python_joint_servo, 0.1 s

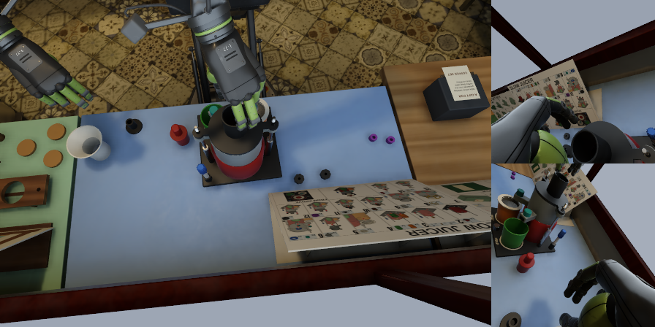R joints 131 94 -109 122 106 -73 -10, 361 -340 1013, 1 1 -100, 76 64 1, 21, tips 15 29 124, 24 65 125, 6 65 125, -10 40 66, -21 39 59. L joints 128 9 -105 93 92 -91 106, 478 -1 1077, 0 -1 -100, -89 -46 0, 61, tips 15 -9 124, 24 -84 126, 7 -85 126, -10 -41 66, -22 -39 59. Torso joints 352. Base. Camera 722 1 1513, -29 2 -96, 13 99 -2
right.servo_j([2.295, 1.642, -1.902, 2.125, 1.855, -1.282, -0.174])
right.gripper.move(0.021)
right.move_thumb(0.015, 0.029, 0.124)
right.move_index(0.024, 0.065, 0.125)
right.move_middle(0.006, 0.065, 0.125)
right.move_ring(-0.010, 0.040, 0.066)
right.move_little(-0.021, 0.039, 0.059)
left.servo_j([2.241, 0.154, -1.831, 1.622, 1.605, -1.585, 1.856])
left.gripper.move(0.061)
left.move_thumb(0.015, -0.009, 0.124)
left.move_index(0.024, -0.084, 0.126)
left.move_middle(0.007, -0.085, 0.126)
left.move_ring(-0.010, -0.041, 0.066)
left.move_little(-0.022, -0.039, 0.059)
torso.move(0.352)
base.move(0.000, 0.000, 0.000)

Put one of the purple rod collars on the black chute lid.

right.move_index(0.024, 0.065, 0.126)
right.move_middle(0.006, 0.064, 0.126)
left.servo_j([2.240, 0.155, -1.832, 1.623, 1.604, -1.585, 1.857])
left.move_little(-0.021, -0.040, 0.059)
